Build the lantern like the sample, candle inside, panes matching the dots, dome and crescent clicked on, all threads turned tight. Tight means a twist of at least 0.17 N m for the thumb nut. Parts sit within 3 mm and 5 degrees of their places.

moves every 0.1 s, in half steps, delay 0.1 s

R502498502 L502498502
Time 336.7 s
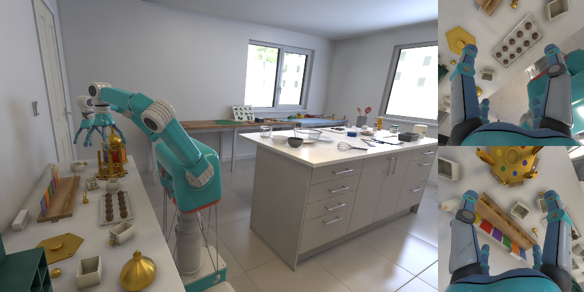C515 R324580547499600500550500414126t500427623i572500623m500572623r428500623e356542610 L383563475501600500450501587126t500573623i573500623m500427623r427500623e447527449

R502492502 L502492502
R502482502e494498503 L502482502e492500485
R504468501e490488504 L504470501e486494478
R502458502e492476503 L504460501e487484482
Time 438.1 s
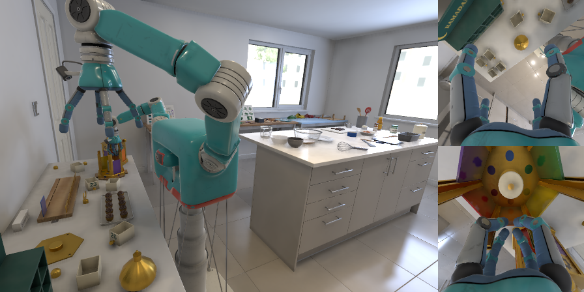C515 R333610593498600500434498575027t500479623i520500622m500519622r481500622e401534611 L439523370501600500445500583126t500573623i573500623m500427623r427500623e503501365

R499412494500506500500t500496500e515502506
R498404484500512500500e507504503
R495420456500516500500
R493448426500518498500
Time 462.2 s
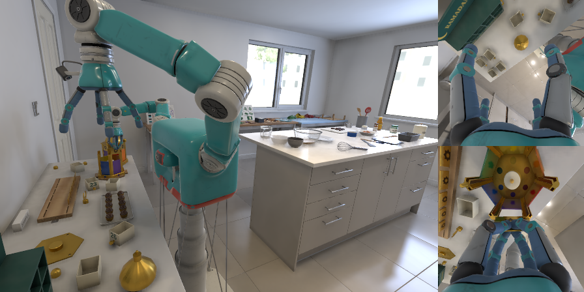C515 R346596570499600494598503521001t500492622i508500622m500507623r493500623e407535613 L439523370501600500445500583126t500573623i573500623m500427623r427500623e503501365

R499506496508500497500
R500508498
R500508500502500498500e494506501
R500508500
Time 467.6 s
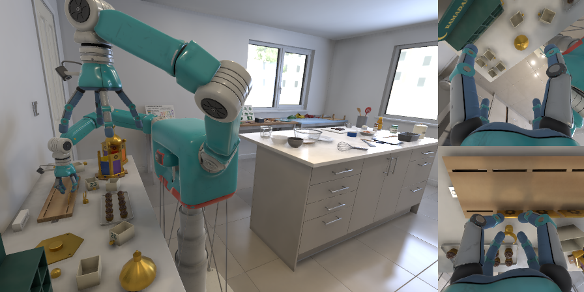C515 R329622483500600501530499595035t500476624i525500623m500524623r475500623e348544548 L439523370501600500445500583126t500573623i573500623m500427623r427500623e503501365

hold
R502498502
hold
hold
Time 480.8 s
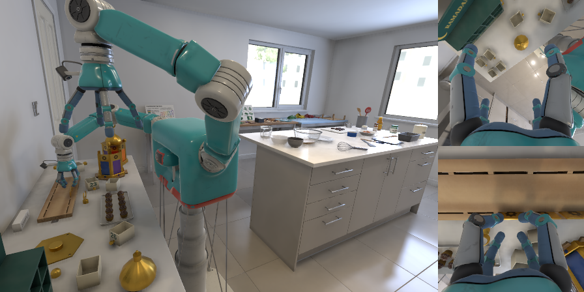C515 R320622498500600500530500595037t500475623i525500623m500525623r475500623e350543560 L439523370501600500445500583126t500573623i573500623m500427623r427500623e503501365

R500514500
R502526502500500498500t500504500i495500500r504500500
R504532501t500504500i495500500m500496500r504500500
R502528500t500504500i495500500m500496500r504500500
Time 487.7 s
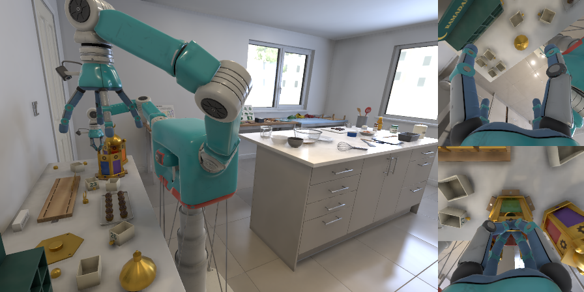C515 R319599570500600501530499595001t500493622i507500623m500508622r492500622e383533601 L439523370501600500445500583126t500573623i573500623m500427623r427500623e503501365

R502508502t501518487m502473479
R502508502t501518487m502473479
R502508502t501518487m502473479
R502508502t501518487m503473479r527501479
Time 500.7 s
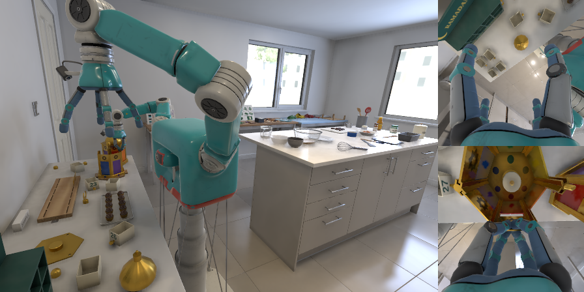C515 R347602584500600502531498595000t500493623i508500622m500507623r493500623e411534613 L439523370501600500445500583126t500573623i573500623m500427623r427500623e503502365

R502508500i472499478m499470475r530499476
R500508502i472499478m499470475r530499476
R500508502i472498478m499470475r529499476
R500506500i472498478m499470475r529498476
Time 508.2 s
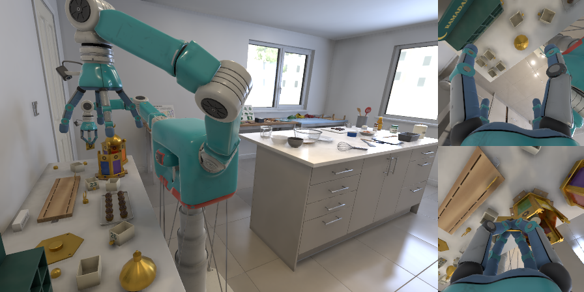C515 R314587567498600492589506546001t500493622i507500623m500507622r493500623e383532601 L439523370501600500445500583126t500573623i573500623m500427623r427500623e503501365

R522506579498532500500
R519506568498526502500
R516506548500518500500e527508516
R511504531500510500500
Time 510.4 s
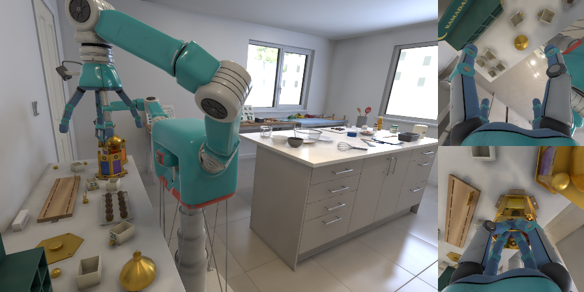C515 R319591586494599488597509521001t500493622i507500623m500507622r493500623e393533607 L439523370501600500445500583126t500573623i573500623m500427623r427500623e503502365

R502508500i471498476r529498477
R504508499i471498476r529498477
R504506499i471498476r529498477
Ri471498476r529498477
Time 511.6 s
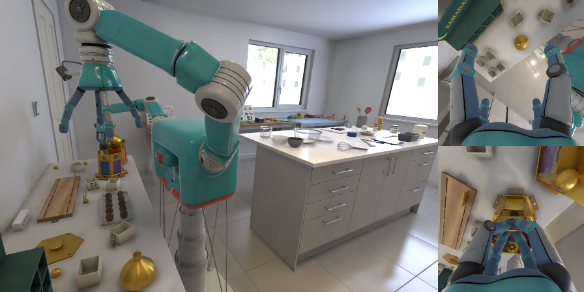C515 R320595586496600491598506521001t500493622i507500623m500507622r493500623e392533606 L439523370501600500445500583126t500573623i573500623m500427623r427500623e503502365

R499508496507500495500i471498477r529498477
R499508496508500497500i471498477r529498477
R500508498i471498477r529498477
R502506500i471498477r529498477
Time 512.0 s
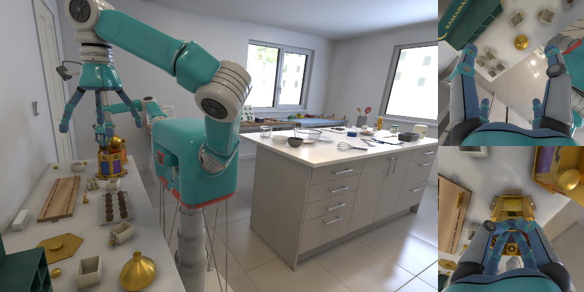C515 R319597585499600497598502522001t500493622i508500623m500507622r493500623e389533605 L439523370501600500445500583126t500573623i573500623m500427623r427500623e503502365

R502508502i471498477r529498477
R500508500i471498477r529498477
R500508500i471498477r529498477
R502506500i471498477r529498477
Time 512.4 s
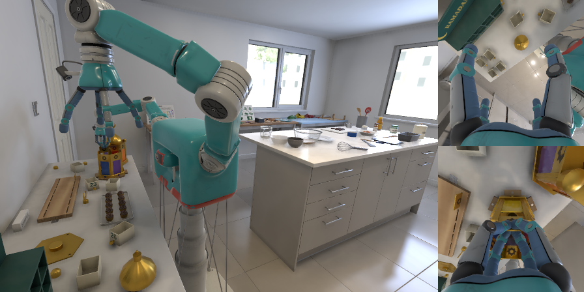C515 R319600585499600497598502522001t500493622i507500623m500507622r493500623e389533605 L439523370501600500445500583126t500573623i573500623m500427623r427500623e503502365

R502506500i471498476r529497477
R500508500i471497477r529497477
R500508500500500498500i471497477r529497477
R502508502i471497477r529497477
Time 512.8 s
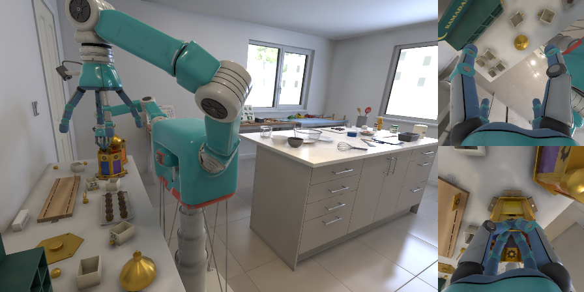C515 R319602585499600497598502522001t500493622i507500623m500507622r493500623e388533605 L439523370501600500445500583126t500573623i573500623m500427623r427500623e503502365

R502508502i471497477r529497477
R502508500i471497477r529497477
R502508500i471497477r529497477
R502508500i471497477r529497477
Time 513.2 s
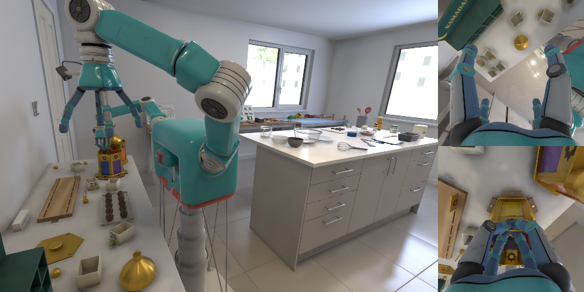C515 R319604585500600497598501522001t500493622i508500623m500507622r493500623e388533604 L439523370501600500445500583126t500573623i573500623m500427623r427500623e503502365

R502506500i471497477r529497477
R502504500i471497477r529497477
Ri471497477r529497477
Ri471497477r529497477
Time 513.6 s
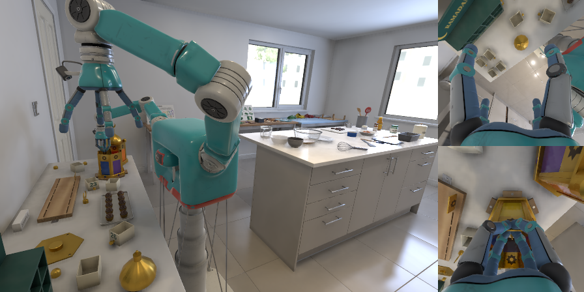C515 R319605585500600497598501522001t500493622i508500623m500507622r493500623e387533604 L439523370501600500445500583126t500573623i573500623m500427623r427500623e503502365

R500500502500500500500i471497477r529497477
Rt500519487i472498478m500474479r528498478
R502498500t500509494i485498491m500486491r515498491
Rt500499500i500500501m500500501r500500501
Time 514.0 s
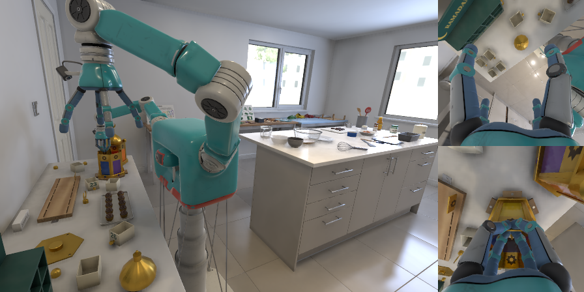C515 R319605585500600497598501522001t500493622i508500623m500507622r493500623e387533604 L439523370501600500445500583126t500573623i573500623m500427623r427500623e503502365

Rt500498500i502500500m500502500r498500500
R500496502t500498500i503500500m500503500r497500500
R500490502t500497499i503500499m500503499r497500499
R500478500t500491500i509500500m500509500r490500500
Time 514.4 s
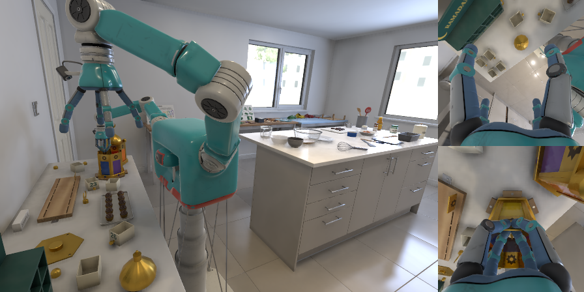C515 R319605585500600497598501522007t500489623i511500623m500510623r490500623e388533604 L439523370501600500445500583126t500573623i573500623m500427623r427500623e503502365

R500458498500494500500t500484500i516500499m500516500r483500499
R497438494500486500500t500488501i513500500m500513501r486500500
R489434479500478500500i508500500r492500500
R476444461502470500500t500499500m500503500
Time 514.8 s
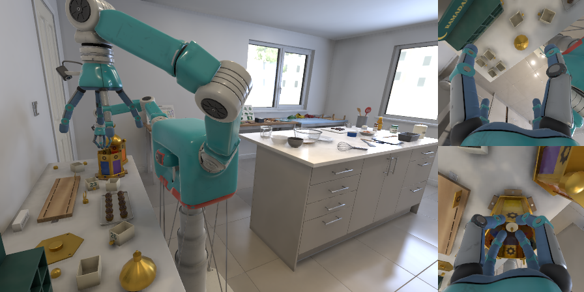C515 R319595584500600497596501529034t500476623i523500623m500523623r476500623e388532604 L439523370501600500445500583126t500573623i573500623m500427623r427500623e503502365

R465466447502464500500
R462492437500462500500
R460512435500464500500
R462526437502464502500
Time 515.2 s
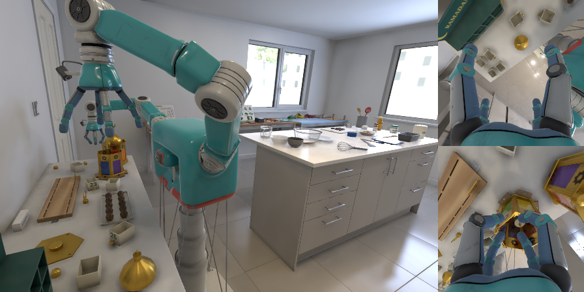C515 R311590572501600498584500554036t500475623i525500623m500525623r475500623e377533597 L439523370501600500445500583126t500573623i573500623m500427623r427500623e503502365

R464536441500464502500e453502459
R465542445500464500500
R468546448500464500500
R473556454500464500500
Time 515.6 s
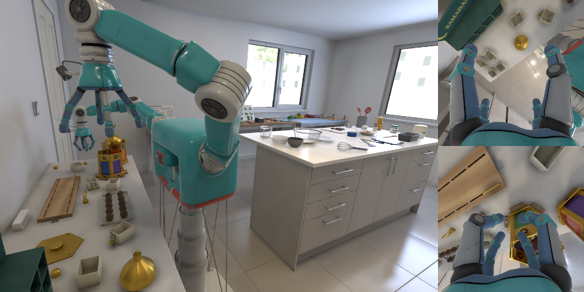C515 R304597560501600499569500572036t500475623i525500623m500525623r475500623e369533590 L439523370501600500445500583126t500573623i573500623m500427623r427500623e503502365

R475558457500464502500
R478560461500464502500
R481560467500468502500
R484556474500472502500
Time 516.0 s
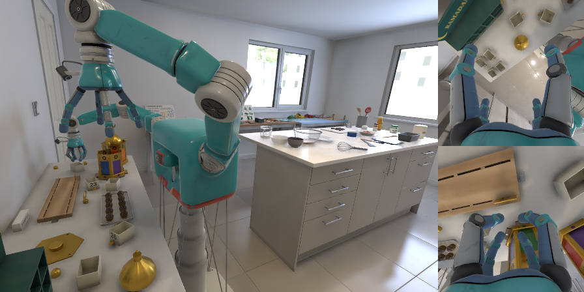C515 R297612549501600500543500590036t500475623i525500623m500525623r475500623e359540579 L439523370501600500445500583126t500573623i573500623m500427623r427500623e503502365

R490544485500480502500
R497530494500488500500
R500518498500492500500
R500508500
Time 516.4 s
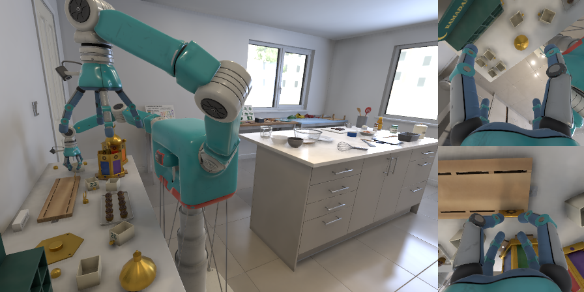C515 R295622546500600500531500595036t500475623i525500623m500525623r475500623e357544576 L439523370501600500445500583126t500573623i573500623m500427623r427500623e503502365

hold
hold
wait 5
R502506500t500504500i496500500m500496500r504500500
R502514500
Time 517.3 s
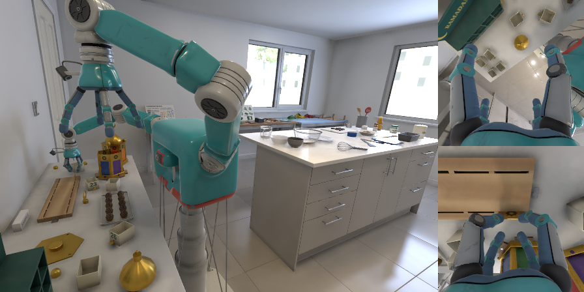C515 R295622546500600500530500595036t500476623i525500623m500525623r475500623e356544576 L439523370501600500445500583126t500573623i573500623m500427623r427500623e503502365

R500526500t500504500i496500500m500496500r504500500
R500532500t500504500i496500500m500496500r505500500
R502528500t500504500i496500500m500496500
R502518500t500504500i496500500m500496500r505500500
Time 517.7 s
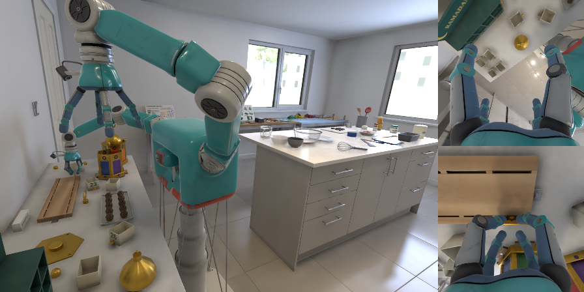C515 R295629546500600500530500595026t500481623i520500623m500520623r480500623e355547574 L439523370501600500445500583126t500573623i573500623m500427623r427500623e503502365

R500508502t500504500i496500500m500495500r505500500
R500500502t500504500i496500500m500495500r505500500
Rt500504500i496500500m500495500r505500500
Rt500504500i495500500m500495500r505500500
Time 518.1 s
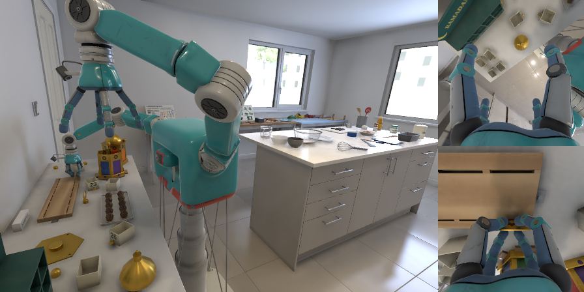C515 R295631546500600500530500595016t500486623i516500623m500515623r486500623e355548574 L439523370501600500445500583126t500573623i573500623m500427623r427500623e503502365

Rt500504500i495500500m500495500r505500500
Rt500504500i495500500m500495500r505500500
Rt500504500i495500500m500495500r505500500
Rt500499500i495500500m500494500r501500500
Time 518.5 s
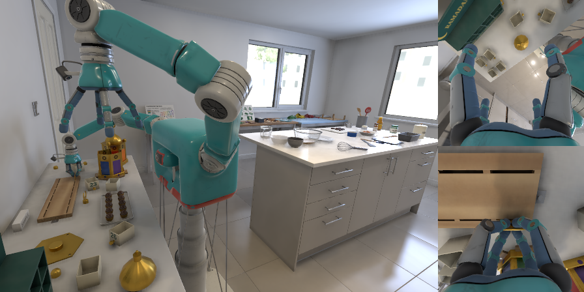C515 R295631546500600500530500595006t500490623i511500624m500510624r490500624e355548574 L439523370501600500445500583126t500573623i573500623m500427623r427500623e503502365

Rt500504497i493500496m500493496r508500495
R502496502t500513492i482500488m500482487r520500487
R502486500t500521486i473500478m500473477r528500478
R502470500500498500500t500520486i472500477m500472476r529500477
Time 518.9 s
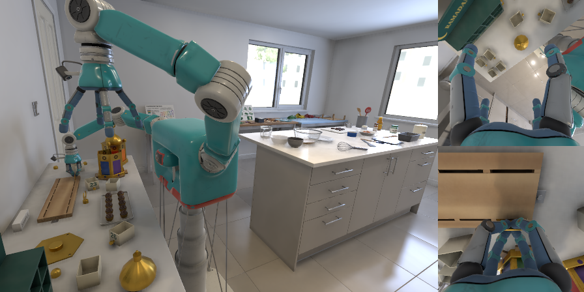C515 R295630546500600500530500595002t500492622i508500622m500507622r493500622e355547575 L439523370501600500445500583126t500573623i573500623m500427623r427500623e503502365

R502446502498492500500i473500478m500473478
R503424504498486500500
R508410511498476498500
R515404518498468498500
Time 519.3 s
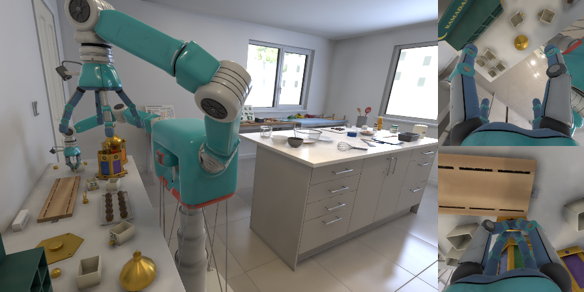C515 R296615547500600499519501598001t500493622i508500622m500507622r493500622e358541578 L439523370501600500445500583126t500573623i573500623m500427623r427500623e503502365

R522404527497464496500
R530408534497462496500
R537416541495462497500
R542424550497462496500
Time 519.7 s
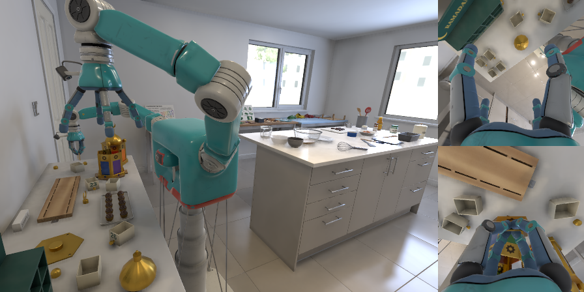C515 R302595554503600497491503600001t500493622i508500622m500507622r493500622e366535587 L439523370501600500445500583126t500573623i573500623m500427623r427500623e503502365

R550438559497464496500
R555454566497464496500
R560476572499464496500
R562490575499462496500
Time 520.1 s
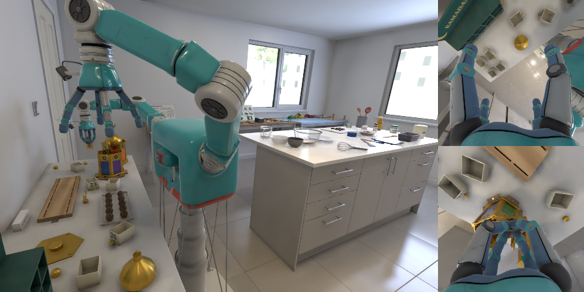C515 R314586568506600497464505593001t500493622i508500622m500507622r493500622e378532598 L439523370501600500445500583126t500573623i573500623m500427623r427500623e503502365

R565500577499462496500
R564504575499464494500
R557506568499468496500e556502532
R547506557499474496500e549508527
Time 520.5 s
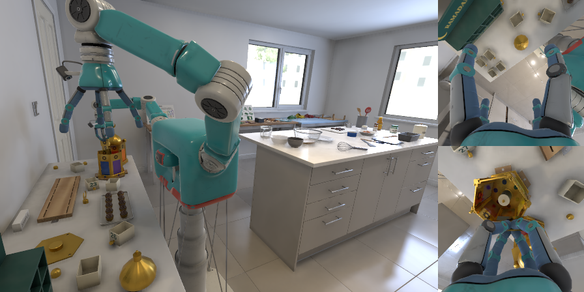C515 R327587585509600499440506580001t500493622i508500622m500507622r493500622e392532606 L439523370501600500445500583126t500573623i573500623m500427623r427500623e503501365

R534506539500482498500
R522504525500490498500
R512502512
R505500507
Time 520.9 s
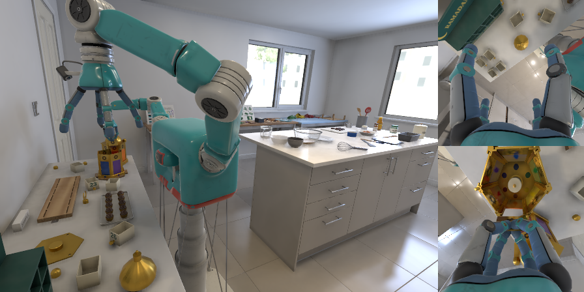C515 R333588591510599499433507574001t500493622i508500622m500507622r493500622e397532609 L439523370501600500445500583126t500573623i573500623m500427623r427500623e503501365

R501498504500500500500
hold
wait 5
R502500500
R502504502t500518487i472499477r527499478
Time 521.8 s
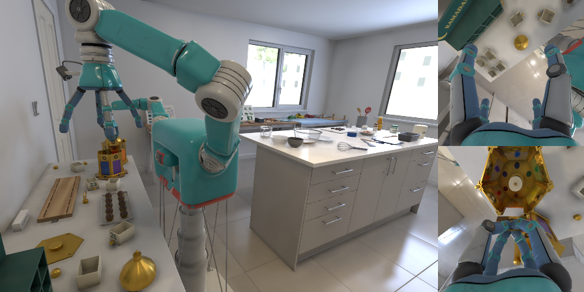C515 R333589591510599499433507574001t500493622i508500622m500507622r493500622e398532609 L439523370501600500445500583126t500573623i573500623m500427623r427500623e503501365

R503508504502498500500
R503508504
R503508504502500500500
R503508504
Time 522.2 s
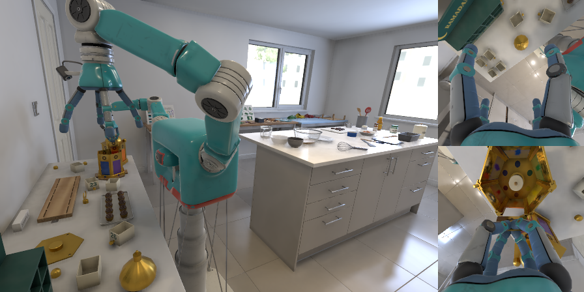C515 R333591592511599501432507573001t500493622i508500622m500507622r493500622e398532609 L439523370501600500445500583126t500573623i573500623m500427623r427500623e503501365

R501510504
R500508502
R500504502
R500502502
